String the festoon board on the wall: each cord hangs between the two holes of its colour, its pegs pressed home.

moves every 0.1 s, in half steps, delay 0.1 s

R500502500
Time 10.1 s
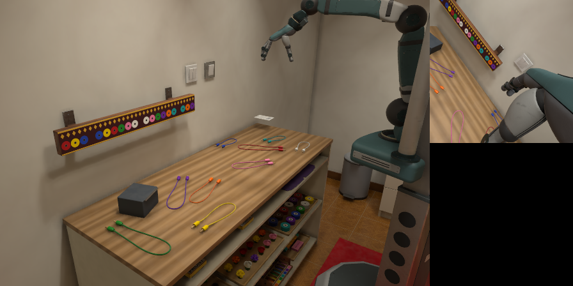C521 R566540594500600501407500537096t515488623i521606624m504606625e675502553

Rm500498500
Ri498500500m500481499
Ri496500500m500456485
Ri495500500m501445462
Rm502459456
Ri498500500m502482469
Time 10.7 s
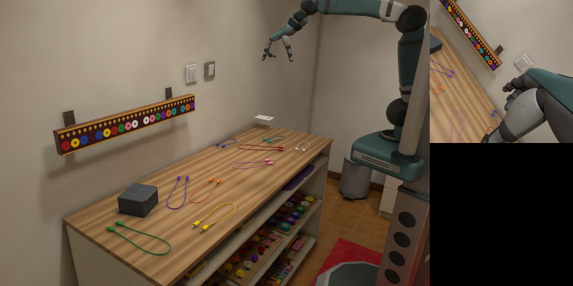C521 R566540594500600501407500537076t515488623i517605624m505553599e675502553

Rm501496487
Rm500499494
Rt500501500i499499500m500500495
R503502512500502500500t500511501i499489501
R505502530500508500500t500514501
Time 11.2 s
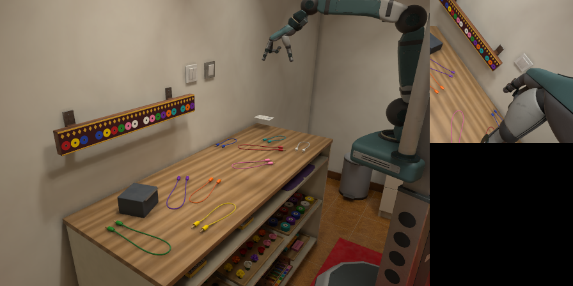C521 R566540594500600501407500538069t515489623i515604624m506543575e675502553

R511526553500512500500t500513499i500486496
R514562572500516500500t500511493i500487489
R515588584498520501500t500513485i501486483
R515598588498520501500t500511485i501489487
R519602590501520502500t501511489i502490493
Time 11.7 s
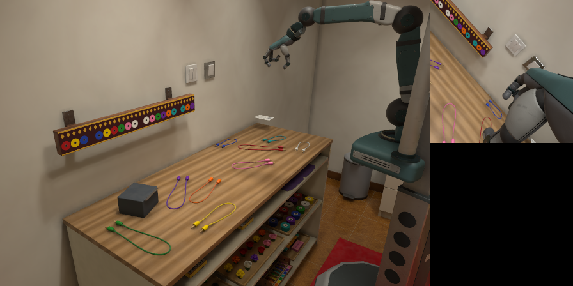C521 R568553611500600499414500550034t516512614i516579611m506544574e673503555

R520604592501518502500t501509496i500497500
R520602592501518502500t500509497i501492498m500500499
R519602593500518500500t500504499i500495500m500500501
R520604595500518500500m500500501
R521604594501518502500
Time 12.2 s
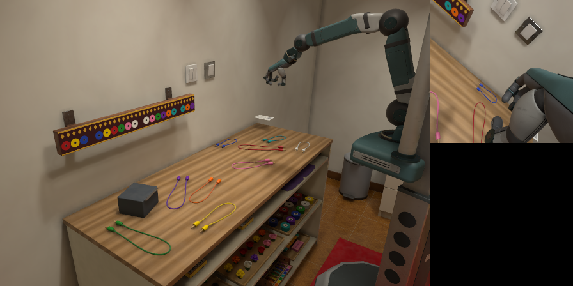C521 R573580634499600499423500564017t516524606i517569607m506543574e665505564

R520604592501516502500t501502500
R519604590501516502500t501507497i502491496m500500498
R519604590501516502500t500501500i500499500m500500499
R519606590501514502500t500499501i500502501
R518606589501514502500m500500501
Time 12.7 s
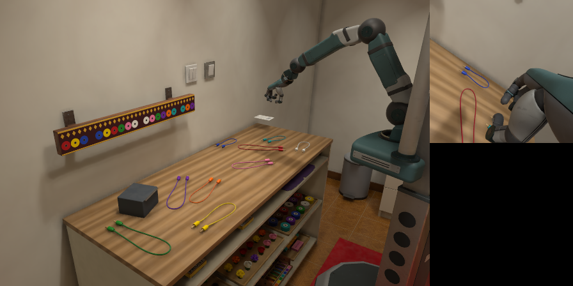C521 R577607657498600499434500575012t517527605i518565607m506543573e654513580

R518606589501514502500
R519604590501514502500
R519602590501512502500
R518604589501512502500
R517608587501512502500
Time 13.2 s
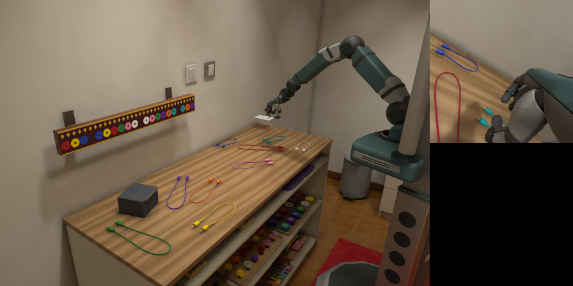C521 R582637683497600498445500583015t517525607i517568608m506543574e644534604

R516606578501510502500
R513604563501508502500
R509590542
R504570524503502501500
R502542511
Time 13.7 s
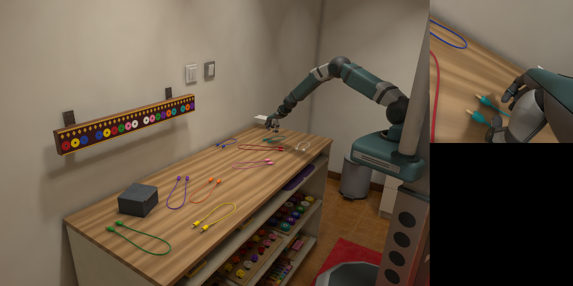C521 R584660697497600499450500587015t517525607i517568608m506543574e641553615

R502518503
hold
hold
R501504502
R505516504502498499500
R512530507502496496500
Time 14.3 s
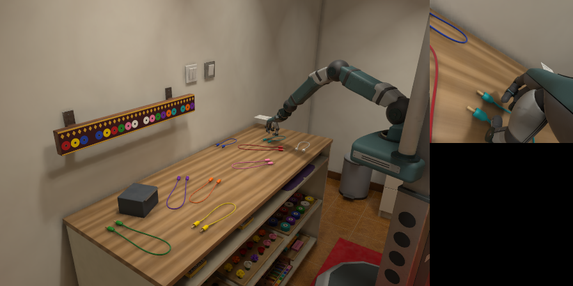C521 R585664697497600499450499587015t517525607i517568608m506543574e641557617

R513538506502496496500
R511538505
R505536504502498499500
R503532501
R500520500
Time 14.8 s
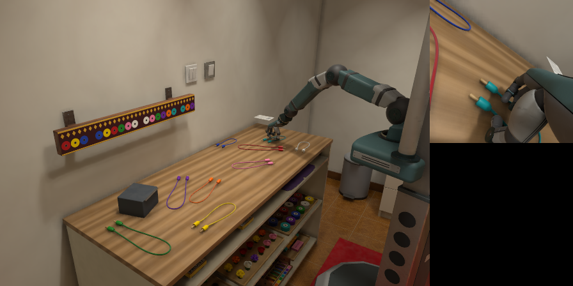C521 R587672699499600501448499585015t517525607i517568608m506543574e641563619

hold
hold
hold
R500504500
R501506502
hold
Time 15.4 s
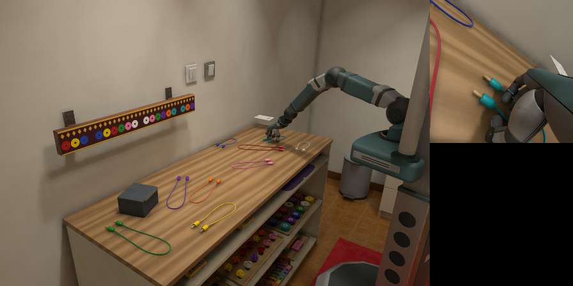C521 R587675699499600501448499585015t517525607i517568608m506543574e641565620

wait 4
R500504500
hold
hold
hold
R502504499
